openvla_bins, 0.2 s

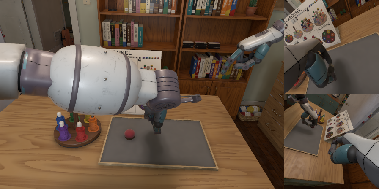R 392 -85 720, -3 86 51, -95 -18 24, 0, tips 44 96 117, 40 136 150, 8 50 80. L 41 120 685, -2 86 51, 24 50 -83, 2, tips 24 -42 133, 27 -72 135, 9 -56 79. Camera 530, 3 -86 -50

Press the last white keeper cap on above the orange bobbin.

128 128 128 128 128 128 0 128 128 128 128 128 128 128 128 128 93 114 131 128 133 131 0 128 128 128 128 128 128 128 128 128
